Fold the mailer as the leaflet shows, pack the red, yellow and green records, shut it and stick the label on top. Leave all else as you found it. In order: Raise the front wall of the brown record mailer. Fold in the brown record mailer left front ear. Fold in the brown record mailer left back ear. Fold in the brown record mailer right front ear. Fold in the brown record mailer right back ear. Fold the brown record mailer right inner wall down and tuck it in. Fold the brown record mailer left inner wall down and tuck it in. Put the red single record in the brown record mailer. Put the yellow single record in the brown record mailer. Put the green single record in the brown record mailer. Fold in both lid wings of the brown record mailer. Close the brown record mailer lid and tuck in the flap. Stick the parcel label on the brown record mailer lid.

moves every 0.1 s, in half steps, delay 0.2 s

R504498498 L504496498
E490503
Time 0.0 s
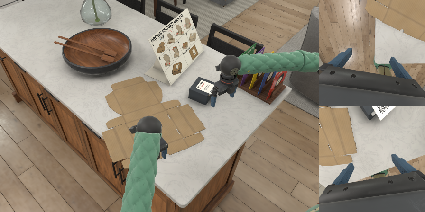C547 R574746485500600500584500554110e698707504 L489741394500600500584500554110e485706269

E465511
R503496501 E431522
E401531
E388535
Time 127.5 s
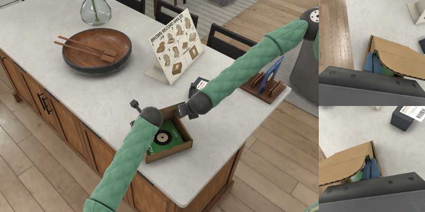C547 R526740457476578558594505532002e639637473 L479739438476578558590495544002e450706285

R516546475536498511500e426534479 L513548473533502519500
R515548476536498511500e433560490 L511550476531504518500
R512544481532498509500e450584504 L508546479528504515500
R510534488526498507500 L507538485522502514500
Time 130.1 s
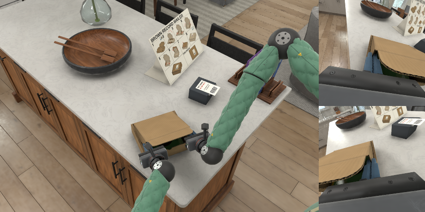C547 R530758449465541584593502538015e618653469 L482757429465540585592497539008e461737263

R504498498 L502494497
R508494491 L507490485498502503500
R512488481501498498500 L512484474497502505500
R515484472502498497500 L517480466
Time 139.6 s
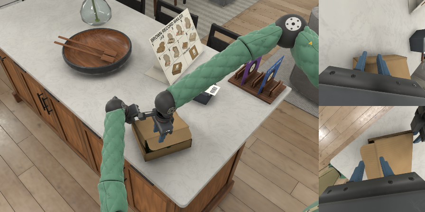C547 R496742428486599505462490592045e615635461 L472773478536582544586452519030e467738328

hold
hold
hold
R501530503503502502500 L505498503
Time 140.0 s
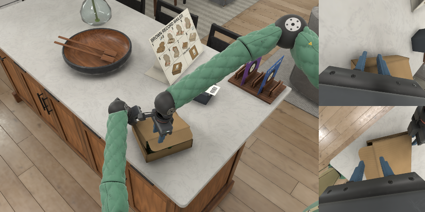C547 R496741428485599505462490592045e615635461 L473773478536582544586453519030e467738328

R501558506510502504500 L507496504
R501554506521500508500e462510478
R500524504529500514500e461476461 L504496500
R500508504535500515500e459466453
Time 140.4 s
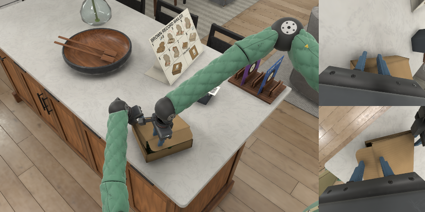C547 R495751429483598512463482591045e611636459 L473773479536582544586452519030e467738328

R501508506537500516500e456472450
R500508512535500515500
R496510517532500513500e464510475
R494514525522500510500e479544508
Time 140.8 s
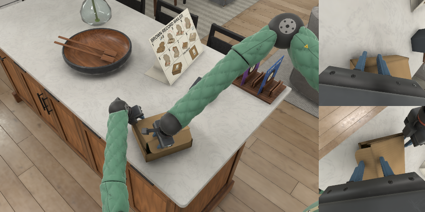C547 R495752430472589535466457584045e604626449 L474773478536582544586452518030e467738328

R493518526e489554521
R496522521508500503500e487552517
R499524509511500505500e481552512
R502526497516500508500e477558509
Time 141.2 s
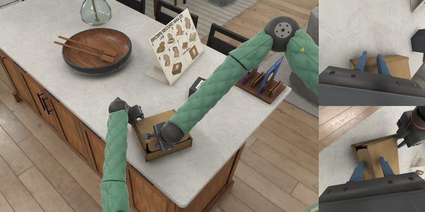C547 R493756434469584544468447578045e602632450 L473773479536582544586453518030e467738329

R504524493516500508500e476550504
R504514493500500500500
R504502498478500490503 L501496498
R504496498465500485500 L492488505
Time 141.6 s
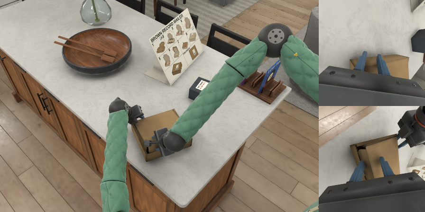C547 R494761433467580550469441575045e600638452 L473773479536582544586453518030e467738329

R508500495460500484509 L480474513
R506506490460500484500 L464452512
R508512488460500484500e519568538 L456440505
R508518488464500486500e510574533 L468454498
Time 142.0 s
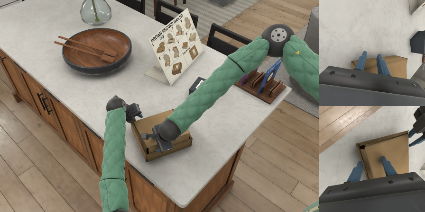C547 R494762432476593527464466587054e607644460 L469768481536582544586452518030e467736331

R505520492470500488500e506574528 L489478498
R504524493479500492500e498566518
R505526496486500496500e495556511
R504518498492500497500
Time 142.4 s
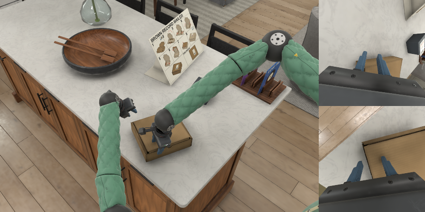C547 R495766431485599507463488592054e610654465 L464763481536582544586452519030e466732332

R504514498
hold
hold
hold
